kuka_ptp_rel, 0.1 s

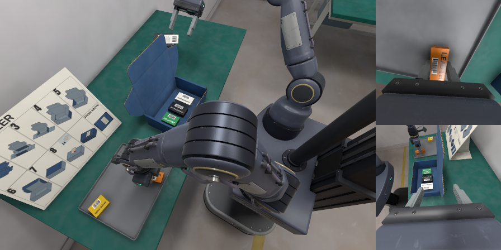R joints 9 40 3 50 28 94 -96, 587 -182 271, -1 77 -64, 100 1 0, 75. L joints -5 28 -27 108 -10 40 6, 419 325 20, 0 0 -100, 28 -96 0, 38. Torso joints 445. Base. Camera 201 404 711, 26 -43 -87, -86 -51 -1

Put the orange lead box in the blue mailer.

R: PTP_REL {A1 0.02, A2 -0.04, A3 0.00, A4 0.08, A5 0.01, A6 -0.03, A7 -0.04}
L: PTP_REL {A1 -0.95, A2 -1.19, A3 -0.25, A4 -0.25, A5 -0.32, A6 1.58, A7 0.50}
L: GRIP(28.2)
